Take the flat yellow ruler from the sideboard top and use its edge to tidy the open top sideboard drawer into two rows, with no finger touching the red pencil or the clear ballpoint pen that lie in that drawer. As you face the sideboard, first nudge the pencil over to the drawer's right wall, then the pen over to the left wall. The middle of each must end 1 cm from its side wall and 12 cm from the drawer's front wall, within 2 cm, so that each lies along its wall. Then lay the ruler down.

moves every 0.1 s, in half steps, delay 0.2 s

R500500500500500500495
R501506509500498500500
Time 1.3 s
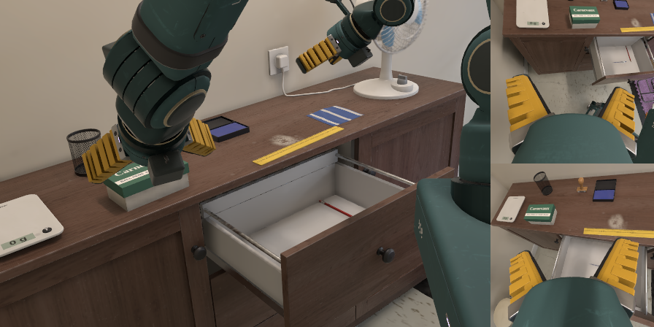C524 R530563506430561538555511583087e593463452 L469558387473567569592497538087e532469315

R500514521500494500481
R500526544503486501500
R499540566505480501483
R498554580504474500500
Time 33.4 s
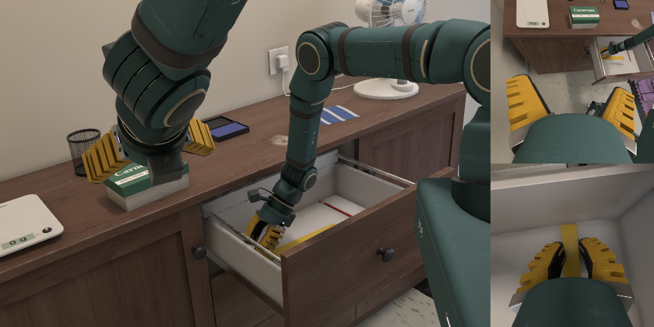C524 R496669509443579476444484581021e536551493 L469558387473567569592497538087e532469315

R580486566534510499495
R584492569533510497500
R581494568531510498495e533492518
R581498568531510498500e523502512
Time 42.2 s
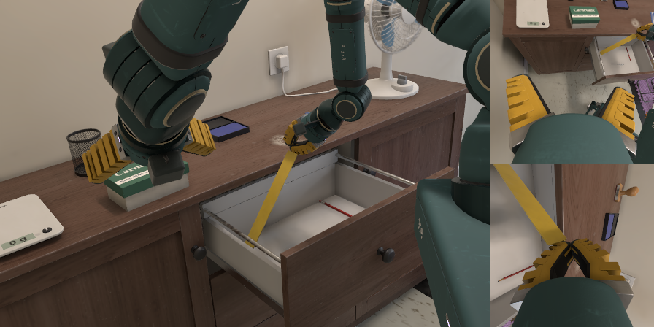C524 R520617531439564546448423538000e545504486 L469558387473567569592497538087e532469315

R495494496498500501500
R488488491498498504500
R477482484497496506500
R468476477495496507500
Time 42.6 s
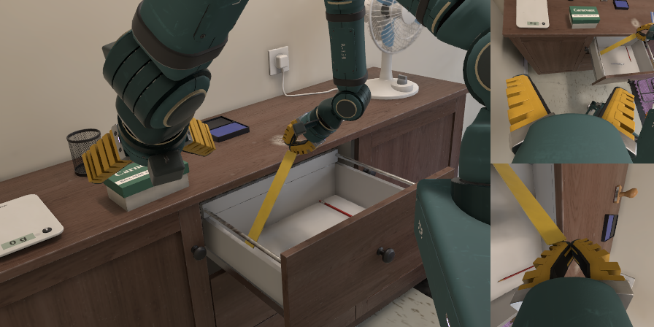C524 R518615530437564545449423539000e546503486 L469558388473567569592497538087e532469315

R462474471493496508500
R460476470493494508500
R460478470492494510500
R457480470493494511500
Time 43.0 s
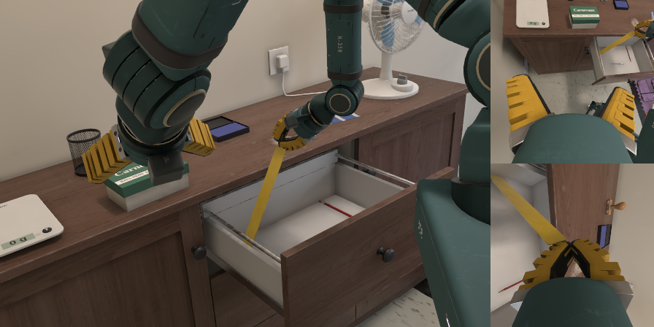C524 R511610524432562540452422540000e546499483 L469558387473567569592497538087e532469315

R457484470494496510500
R456486468494494510500
R455488466494494510500
R456490468494494510500
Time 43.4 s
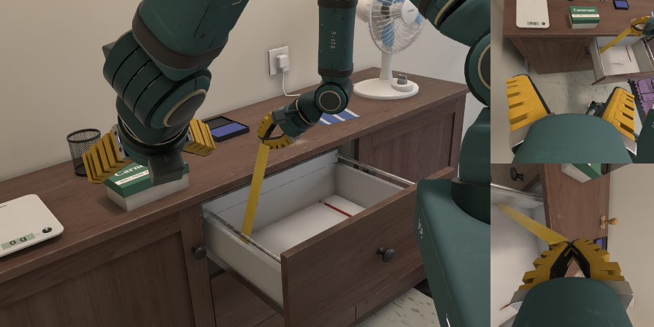C524 R502606517426558534457420542000e546496481 L469558387473567569592497538087e532469315

R458494467495496507500
R459494469497496506500
R461496472498498504500
R465498476
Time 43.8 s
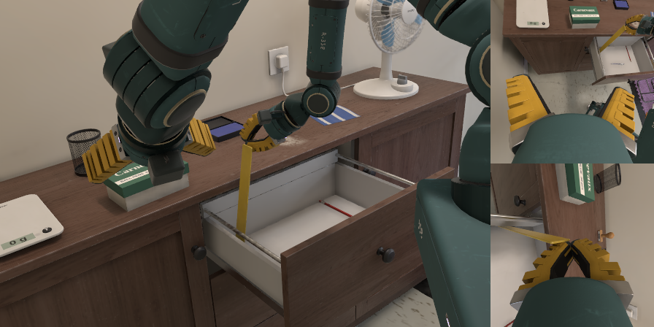C524 R492605510422555529460419544000e543496479 L469558387473567569592497538087e532469315

R471500478
R475500480
R477500484
R478500483
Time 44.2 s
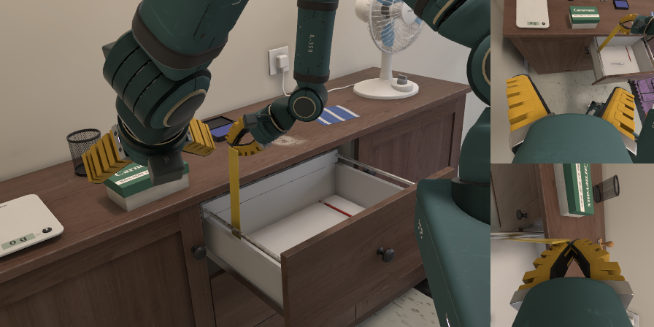C524 R486604505421554529461419544000e539496476 L469558387473567569592497538087e532469315

R481500483
R482502485
R484500488e496502500
R485500490e498502501
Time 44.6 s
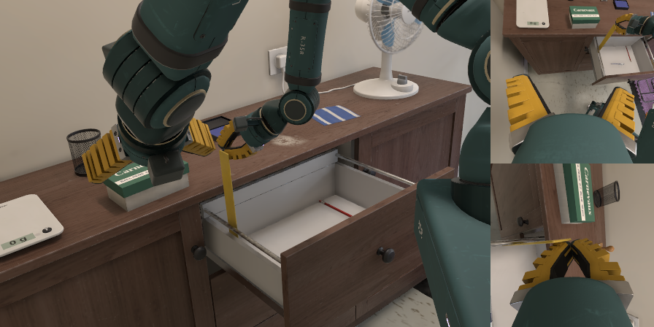C524 R481605502421555529460420544000e537496474 L469558387473567569592497538087e532469315

Re497502499
hold
R507500505
R512500509
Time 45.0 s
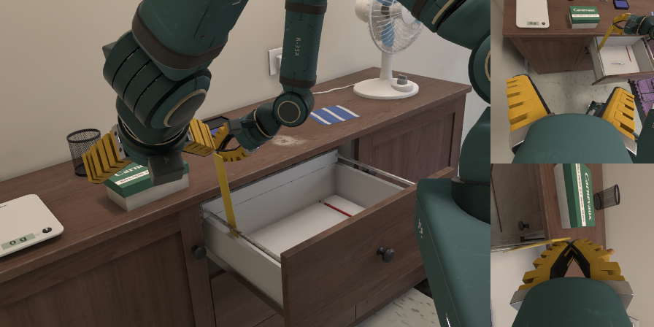C524 R479605501421554529461419544000e536497474 L469558387473567569592497538087e532469315

R512500509
R507500505
hold
hold
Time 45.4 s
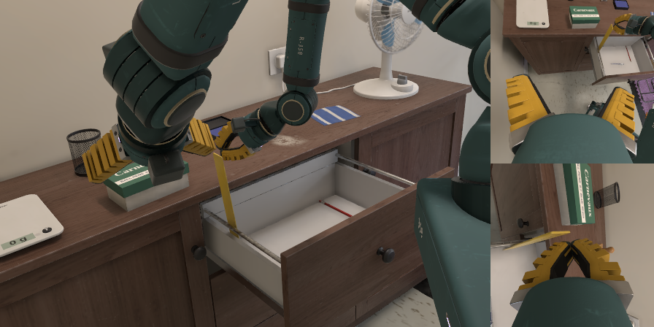C524 R482605502421555529461420544000e537496475 L469558387473567569592497538087e532469315

hold
R501498502501496497500
R501494502500490493510
R502488503503484485507
R504486502504478479509
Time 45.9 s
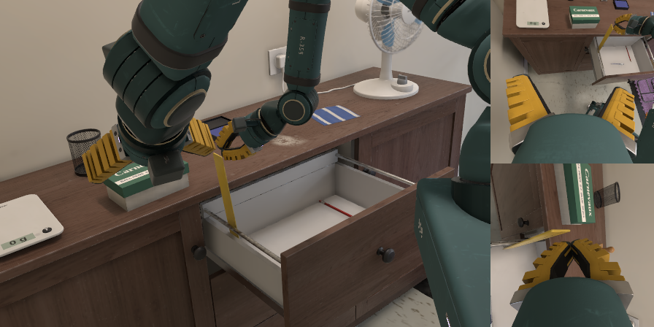C524 R482604502422556527458420543000e539495475 L469558387473567569592497538087e532469315

R503484501504474475500
R503484501504472472504
R502482499504472472500
R502484496505472474500
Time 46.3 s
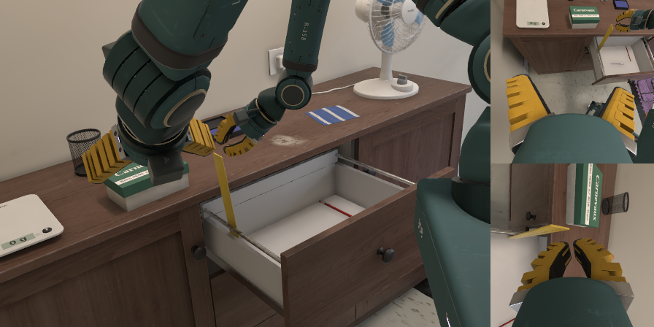C524 R482601503428567516440427533013e544490474 L469558387473567569592497538087e532469315

R501486497505476476500
R499490498504480479500
R498490497503482482503
R499492494503480482500e481490476
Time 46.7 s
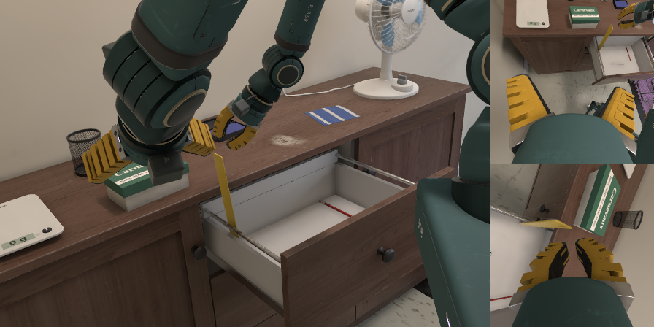C524 R482598502439579507423439517013e550487475 L469558387473567569592497538087e532469315

R498492492504478479500
R496494489505476476500
R495494491504474475500
R495494491505472474504
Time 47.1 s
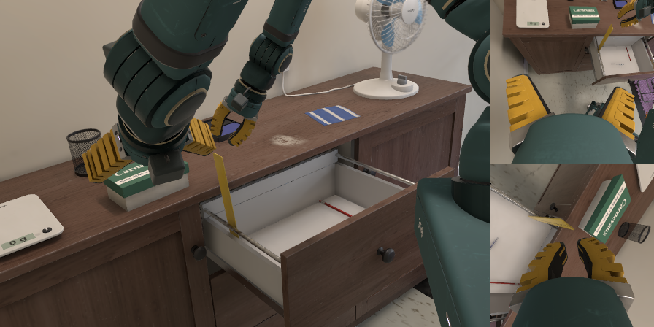C524 R482596501450587501413450502018e543485468 L469558387473567569592497539087e532469315

R495494491505472474500
R494496490506472471500
R494500490506474471500
R491502489505474474504
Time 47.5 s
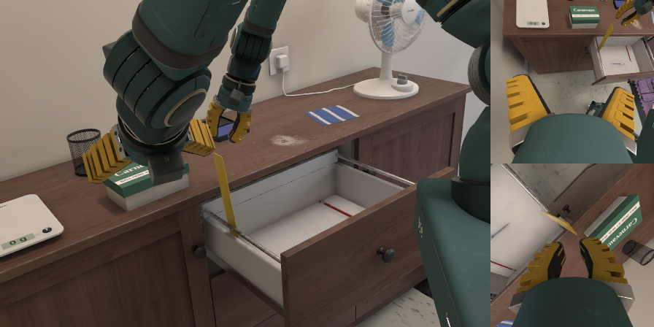C524 R481595499468595496407468482025e533486457 L469558387473567569592497539087e532469315

R491504489505472474500
R491506489505472474500
R490508487505472474500
R489510490505474474504
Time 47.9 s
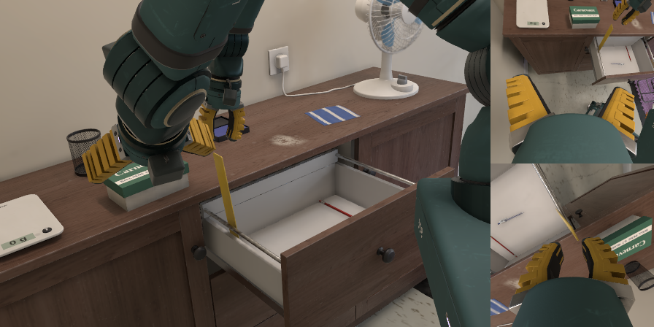C524 R479595497489599496408489461031e524491450 L469558388473567569592497539087e532469315

R490512492504476475500
R492510493503478477500
R493508495504484486500
R496504498502492492500
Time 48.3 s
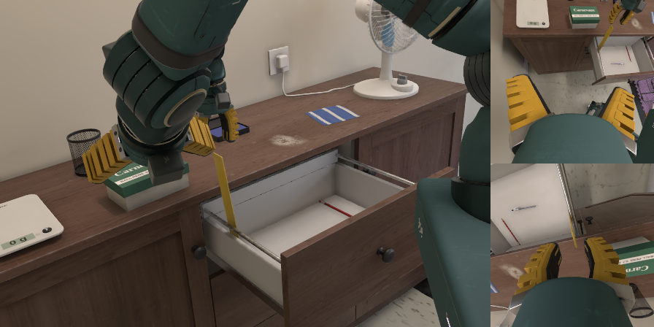C524 R477597495509600499417507445037e517497445 L469558387473567569592497538087e532469315

hold
R500502500500498500500
hold
R500500500500500500500
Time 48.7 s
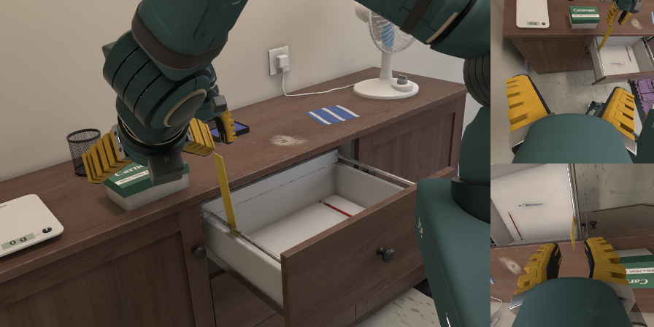C524 R477598494514599501421512440037e515499444 L469558387473567569592497538087e532469315

hold
hold
R500506500
R500514500
R501524502
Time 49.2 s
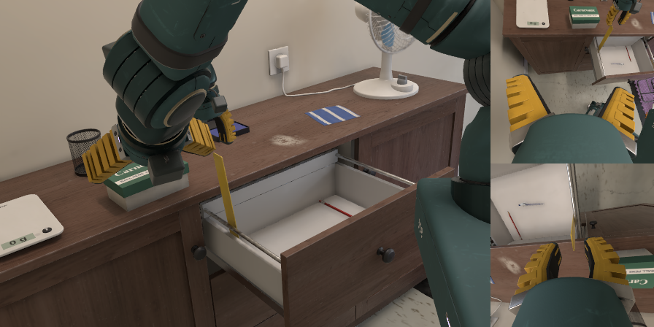C524 R477598494514599501421512440037e515499444 L469558387473567569592497538087e532469315

R502532503
R502536503
R502534503
R503528501
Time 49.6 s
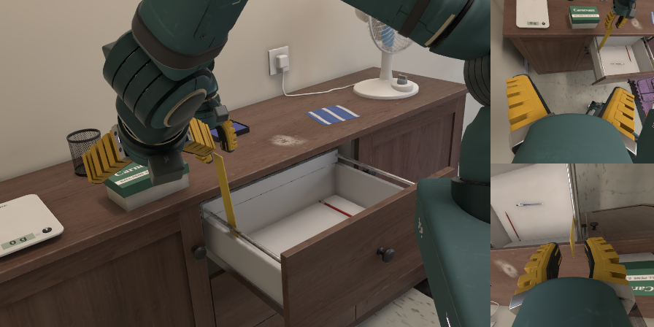C524 R477605495514599501421512440037e514503446 L469558387473567569592497538087e532469315

R501518502
hold
R500502500
R500500500500500500463
